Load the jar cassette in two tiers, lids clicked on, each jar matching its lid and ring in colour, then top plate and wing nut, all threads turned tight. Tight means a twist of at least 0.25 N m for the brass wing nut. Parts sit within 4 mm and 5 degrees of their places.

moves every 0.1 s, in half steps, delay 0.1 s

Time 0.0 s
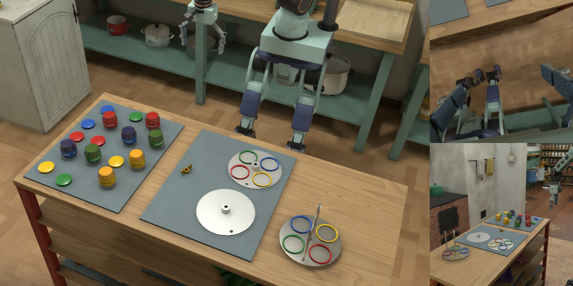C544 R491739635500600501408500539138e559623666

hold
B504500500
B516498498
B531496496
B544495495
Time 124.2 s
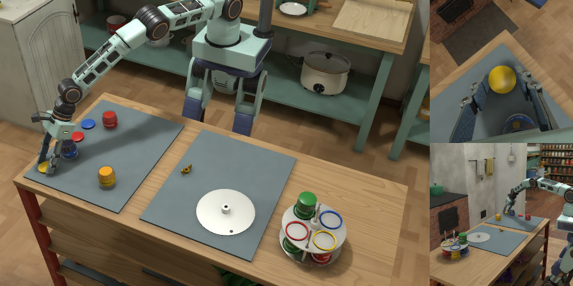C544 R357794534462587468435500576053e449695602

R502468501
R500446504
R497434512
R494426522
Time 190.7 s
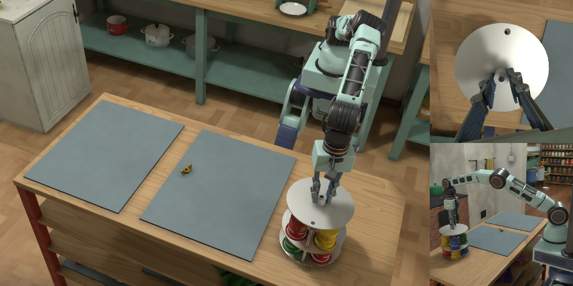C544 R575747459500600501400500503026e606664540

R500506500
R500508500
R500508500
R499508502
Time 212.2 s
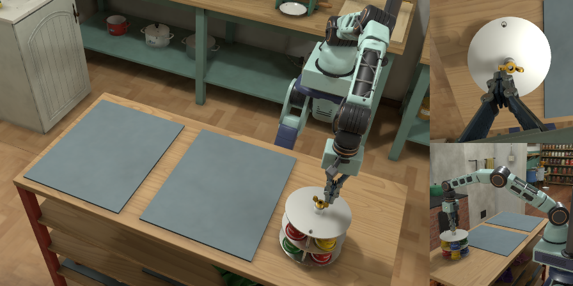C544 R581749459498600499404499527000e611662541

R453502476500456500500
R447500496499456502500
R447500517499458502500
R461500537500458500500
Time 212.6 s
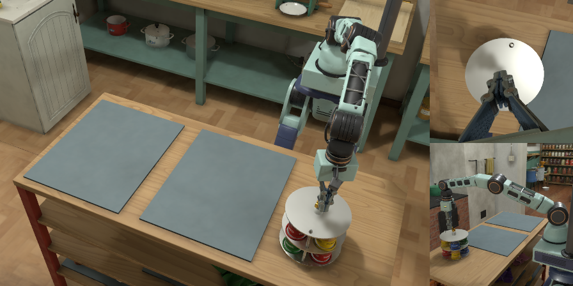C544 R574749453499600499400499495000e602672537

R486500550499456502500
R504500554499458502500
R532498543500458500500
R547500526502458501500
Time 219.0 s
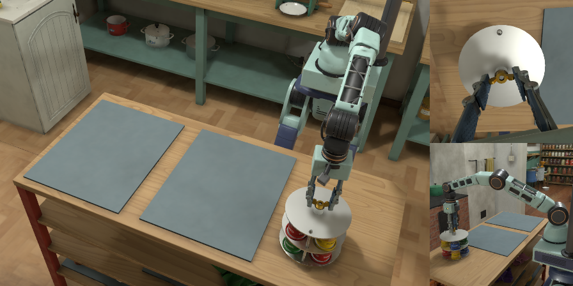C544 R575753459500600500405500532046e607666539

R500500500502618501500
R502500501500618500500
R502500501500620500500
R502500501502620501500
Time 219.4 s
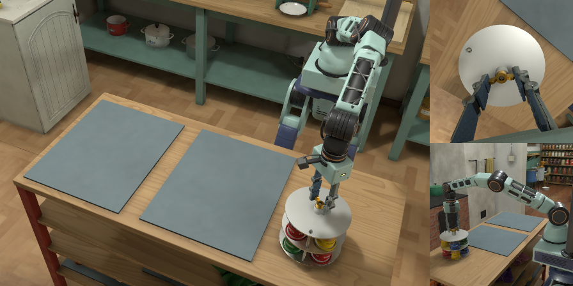C544 R575753459500600500466500594046e611667538

R502500501502620501500
R502500501502618501500
R502500501500620500500e521514492
R502500501500620500500
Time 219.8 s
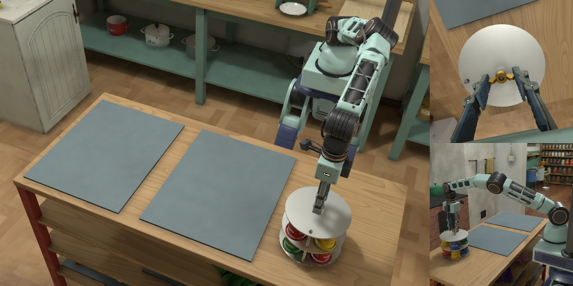C544 R575753460499600500552500585046e614669537

R503500499500620500500
R503500499500620500500
R503500499500614500500
R503500499500590500500
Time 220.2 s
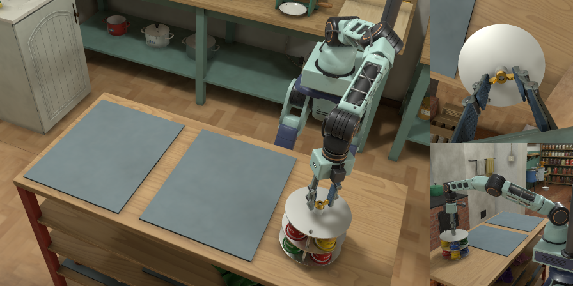C544 R575753460499600500599501512046e618671536

R503500499501562498500
R503500499501532498500
hold
R503500499500500500500
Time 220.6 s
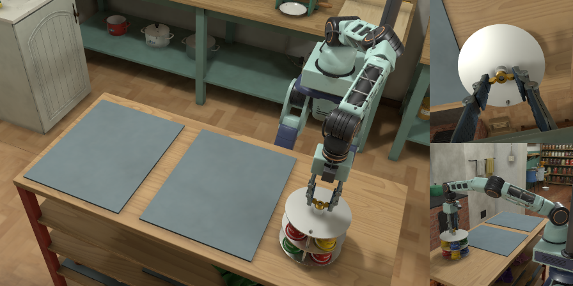C544 R575753460499600500593501463046e619673535

hold
R500500500500500500500
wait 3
R500500500500500500510
R500500500500500500509
hold
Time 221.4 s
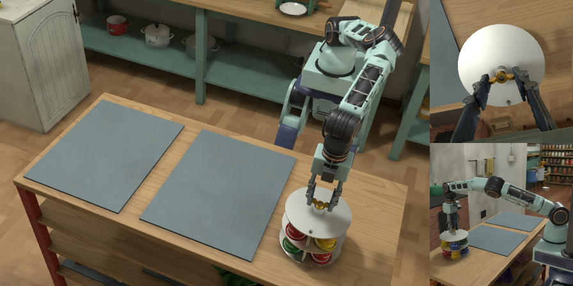C544 R575753460499600500593501462047e619673535

R500500500
R500500500500496500500
R500500500500458500500
R500500500500412500500
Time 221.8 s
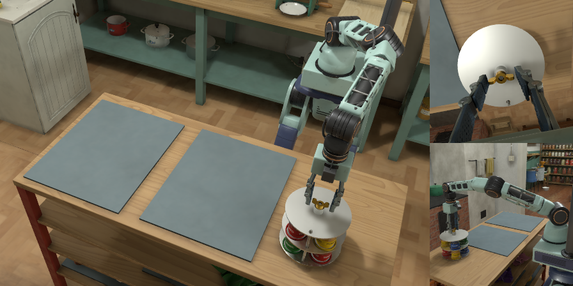C544 R576753460499600500593501463055e619673535

R498500499500388500500
R499500502500382500500
R497500501500380500500
R500498500500382500500
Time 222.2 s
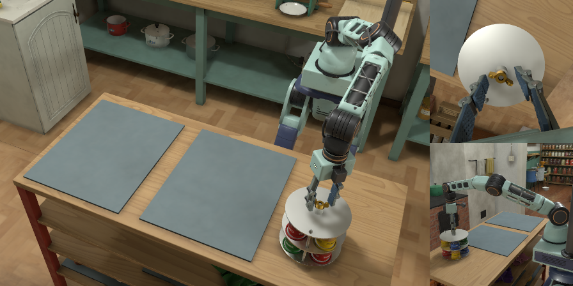C544 R575753460499600500593501538055e616670537

R500500500500382500500e489494503
R500500500500380500500
R499500497500380500500
R498500499500380500500
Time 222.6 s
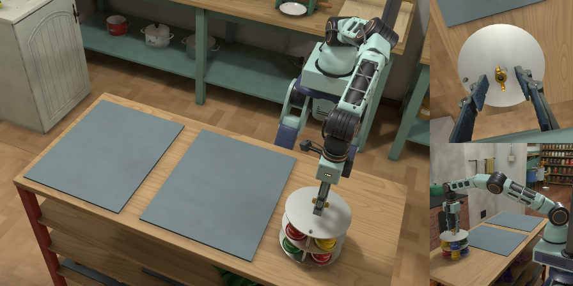C544 R575753460499600500528500596055e613668538

R500500500501382498500
R500500500500380500500
R501500498500380500500
R500500500500386500500
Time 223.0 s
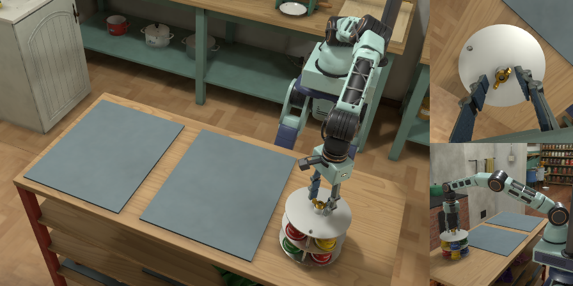C544 R575753459499600500442499582055e609666539

R500500500500422500500
R500500500500468500500
hold
hold
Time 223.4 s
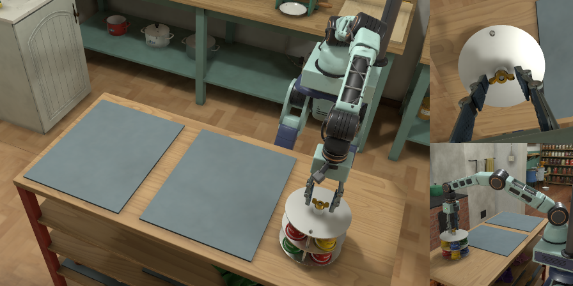C544 R575753459499600500407499537055e606666540

R499500502500500500474
hold
hold
hold
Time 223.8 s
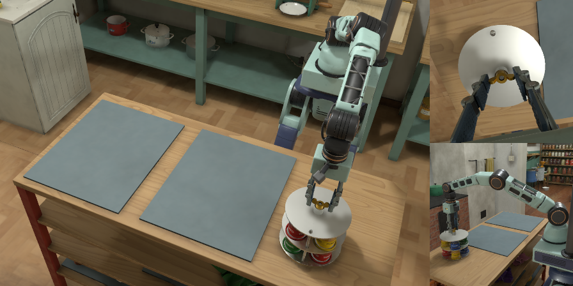C544 R575753459499600500407499537047e606665540

R501500498500504500500
R501500498500528500500
R501500498500556500500e515506495
R501500498500572500500
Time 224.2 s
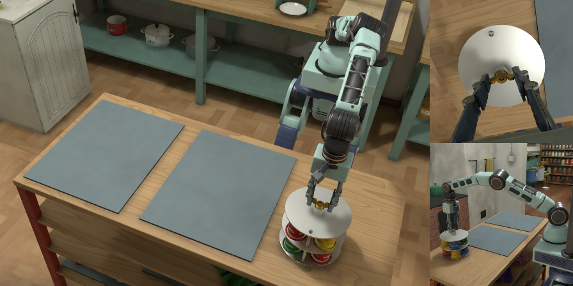C544 R575753459499600500410499544046e606666540

R501500498500578500500
R501500498500578500500
R501500498500576500500
R503500499500578500500
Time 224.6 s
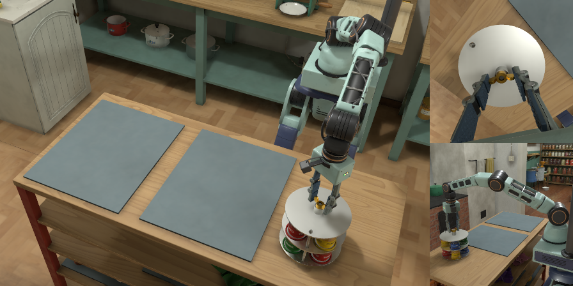C544 R575753459499600500448499585046e609667539

R503500499500576500500
R503500499500560500500
R503500499500540500500
R503500499500530500500
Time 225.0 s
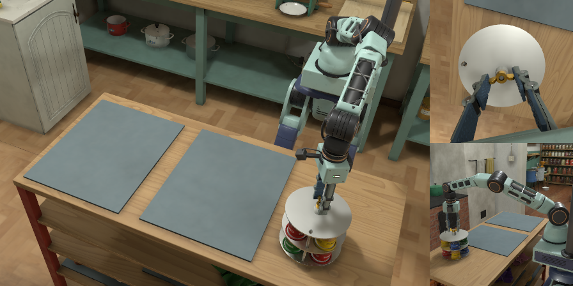C544 R575753459499600500498500600046e611668538

R503500499500526500500
R503500499500526500500
R503500499500526500500
R503500499500526500500
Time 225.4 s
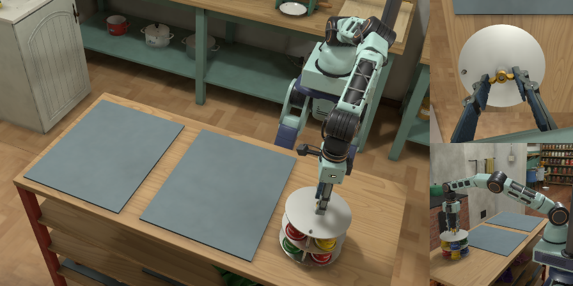C544 R575753459499600501518500598046e612668538

R500500500500500500500
hold
hold
hold
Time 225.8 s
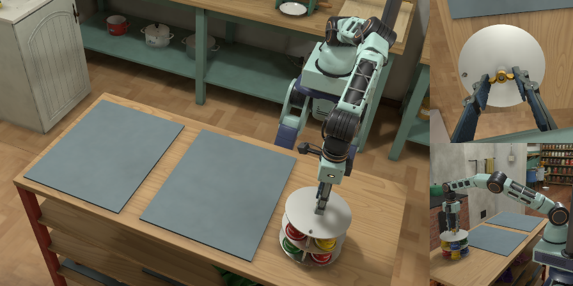C544 R575753459499600501524500597046e612668538

hold
R500500500500500500500
R500500500500506500500
R500500500500516500500
R501500498500522500500
R501500498500522500500
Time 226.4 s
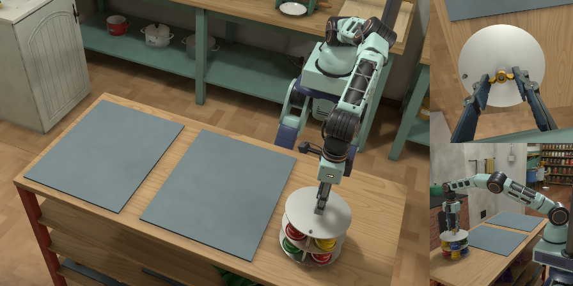C544 R575753459499600501531500595046e612668538

hold
R500500500498506499510
R500500500498504499507
R500500500500502500500
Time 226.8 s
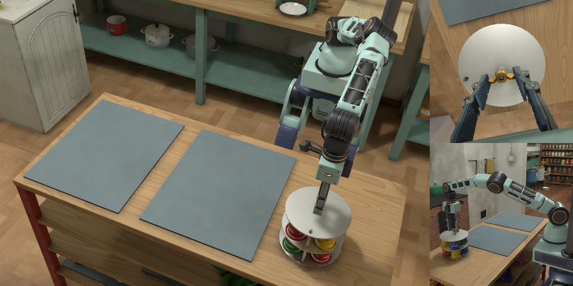C544 R575753459499600500538500593053e613668538

hold
hold
hold
R500500500500500500476
R500500500
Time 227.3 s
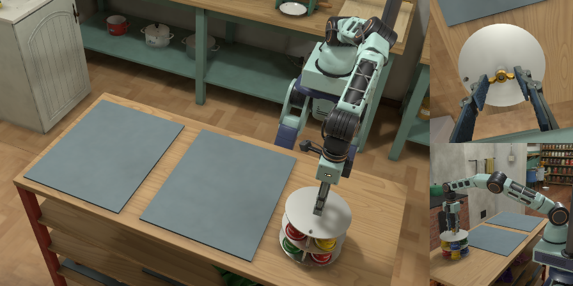C544 R575753459499600500538500592054e613668538

hold
hold
R500500500500502500500
R500500500500516500500
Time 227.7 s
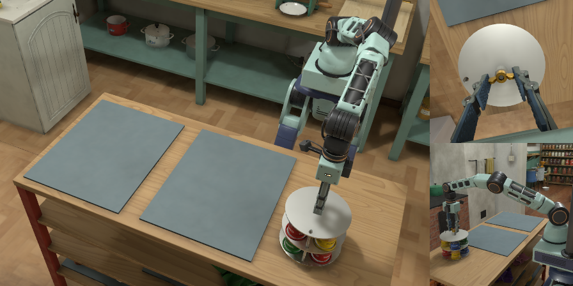C544 R575753459499600500538500592046e613668538

R500500500500528500500
R500500500500522500500
hold
hold
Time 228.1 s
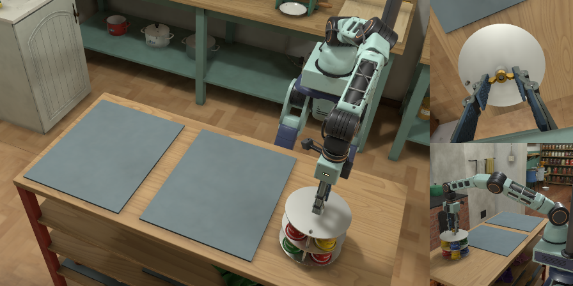C544 R575753459499600500549500587046e613668538

R500500500500502500516
hold
hold
hold
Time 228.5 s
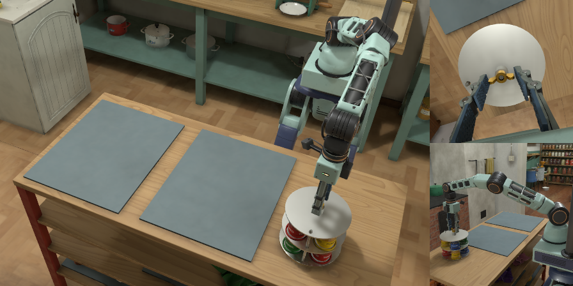C544 R575753459499600500550500586059e613669538

R500496500
R500482500
R499462502500498500500
R502442508500488500500
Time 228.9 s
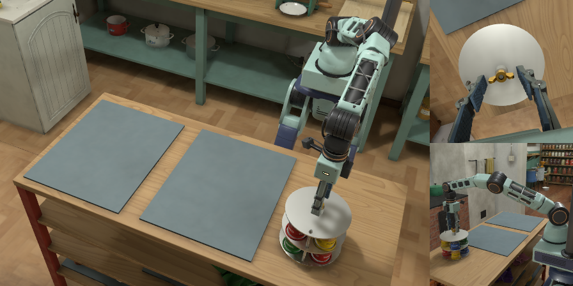C544 R575751459499600500551500586063e613668538

R505432519500474500500
R511440540500468500500
R516452559501468498500
R518462570503468499500
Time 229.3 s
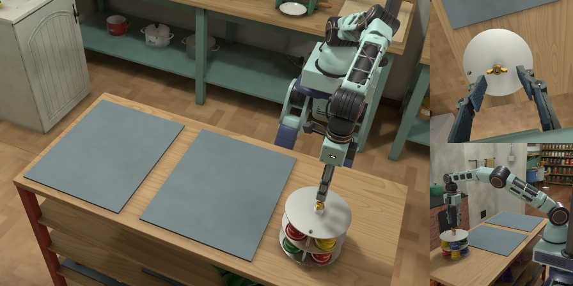C544 R576738464499600500536501593062e614659543

R517470571502468501500
R515478560502472501500
R511482544502480501500e516466535
R505492522e510486515
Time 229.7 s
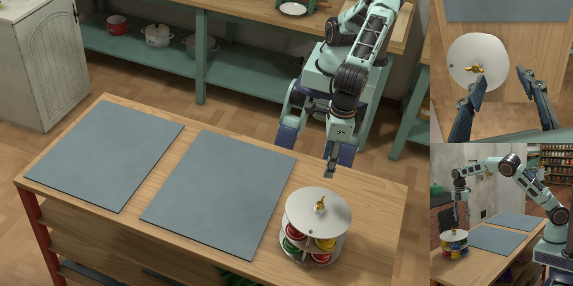C544 R580731478499600500514500599062e619644555

R503498507501498498500e503498502
hold
hold
hold
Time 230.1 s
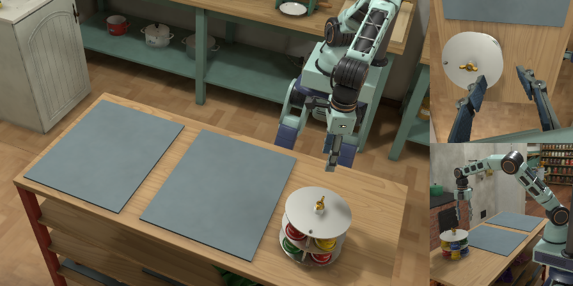C544 R581730481500600500510500600062e621642558

hold
hold
hold
hold
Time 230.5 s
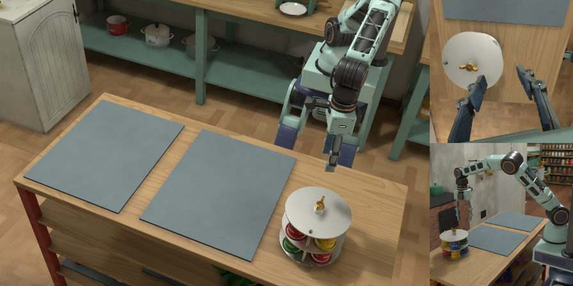C544 R581730481500600500510500600062e621642557

hold
hold
hold
hold
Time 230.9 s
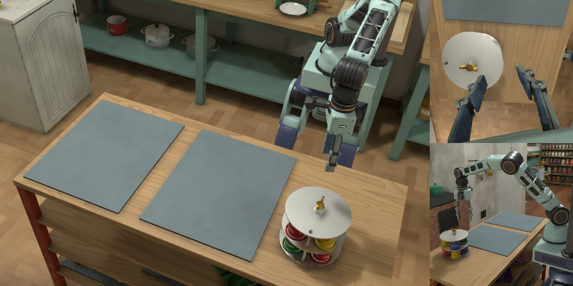C544 R581730481500600500510500600062e621642557

done
